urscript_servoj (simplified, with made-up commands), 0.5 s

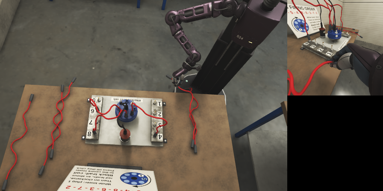R joints 34 60 -74 126 -6 -75 142, 454 -204 943, 50 35 -79, 63 -78 6, 0, tips 12 33 105, 20 43 106, 6 42 105, -9 36 47, -18 35 43. Torso joints 771. Base. Camera 1146 -146 2069, -42 -16 -90, -51 86 8
servoj([0.5869, 1.0515, -1.2849, 2.2036, -0.1100, -1.3164, 2.4772])
rq_move(255)
set_thumb([0.012, 0.033, 0.105])
set_index([0.020, 0.043, 0.106])
set_middle([0.006, 0.042, 0.105])
set_ring([-0.009, 0.036, 0.047])
set_little([-0.018, 0.035, 0.043])
set_torso([0.771])
set_base([0.000, 0.000, 0.0000])

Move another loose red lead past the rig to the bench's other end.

servoj([0.2844, 0.9543, -1.2007, 1.9901, -0.3587, -1.2459, 2.5852])
set_thumb([0.014, 0.055, 0.096])
set_index([0.017, 0.032, 0.102])
set_middle([0.004, 0.034, 0.101])
set_base([0.000, 0.000, -0.0002])
